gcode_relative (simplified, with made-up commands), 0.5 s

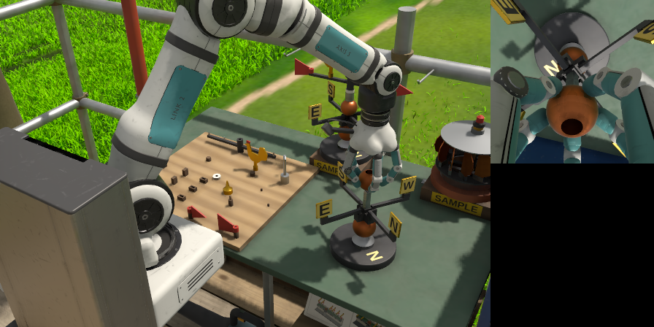R 538 -244 209, 0 0 -100, 81 -59 0, 42, tips 0 -29 146, 28 -9 146, 17 24 146, -17 23 146, -28 -9 146. Base. Camera -421 -590 901, 68 49 -54, 56 -83 -5

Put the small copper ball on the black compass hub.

G91 G1 X-0.1 Y-0.1 Z-11.6 A0.0 B0.0 C0.0 S27.2
